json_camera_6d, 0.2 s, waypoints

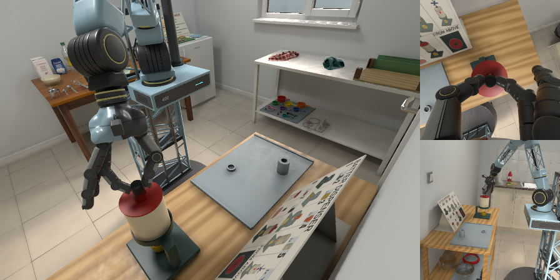R -170 95 494, 18 96 23, -94 24 -26, 20, tips 0 -23 175, 30 96 176, 0 21 178, -30 96 176. Camera 1418, -7 -81 -59
{"arm": {"position": [-0.170, 0.095, 0.494], "rotation": [0.303, 0.173, -0.937, -0.936, 0.238, -0.259], "gripper": 0.020, "thumb": [0.000, -0.023, 0.175], "index": [0.030, 0.096, 0.176], "middle": [0.000, 0.021, 0.178], "ring": [-0.030, 0.096, 0.176]}}

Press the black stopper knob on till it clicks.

{"arm": {"position": [-0.169, 0.101, 0.499], "rotation": [0.303, 0.173, -0.937, -0.936, 0.238, -0.259], "gripper": 0.005, "thumb": [0.000, 0.004, 0.163], "index": [0.030, 0.096, 0.176], "middle": [0.000, -0.020, 0.156], "ring": [-0.030, 0.095, 0.176]}}
